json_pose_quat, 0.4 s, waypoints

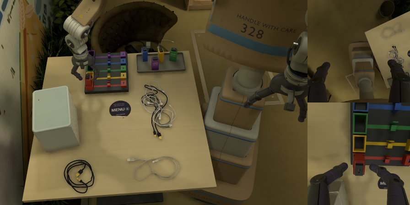R 140 -694 93, 0 1 -100, -37 93 1, 48, tips 0 -33 146, 0 32 147. L 345 36 457, 0 0 -100, 0 -100 0, 126, tips 0 75 146, 0 -74 147. Base. Camera 868 -156 1124, -55 -16 -82, -30 95 1
{"right": {"position": [0.140, -0.694, 0.093], "rotation": [0.001, 0.190, -0.982, -0.005], "gripper": 0.048, "thumb": [0.000, -0.033, 0.146], "index": [0.000, 0.032, 0.147]}, "left": {"position": [0.345, 0.036, 0.457], "rotation": [0.001, -1.000, 0.000, 0.001], "gripper": 0.126, "thumb": [0.000, 0.075, 0.146], "index": [0.000, -0.074, 0.147]}, "base": [0.000, 0.000, 0.000]}

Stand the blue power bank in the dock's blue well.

{"right": {"position": [0.139, -0.694, 0.110], "rotation": [0.000, 0.194, -0.981, 0.000], "index": [0.000, 0.033, 0.147]}, "left": {"position": [0.345, 0.037, 0.456], "rotation": [0.000, -1.000, 0.000, 0.001]}, "base": [0.000, 0.000, 0.001]}
